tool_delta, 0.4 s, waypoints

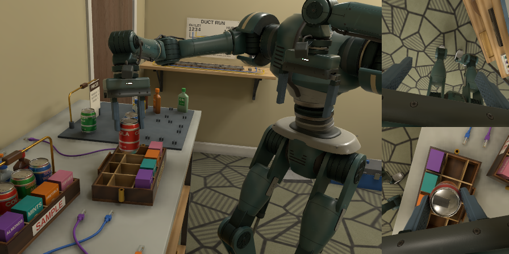R -139 312 821, 11 96 -24, -90 -1 -44, 52. L 274 211 756, 0 100 0, -67 0 75, 110. Base. Camera 1304, 2 35 94, 100 -6 0

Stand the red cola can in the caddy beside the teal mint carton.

R492500529500500500495 L500500500
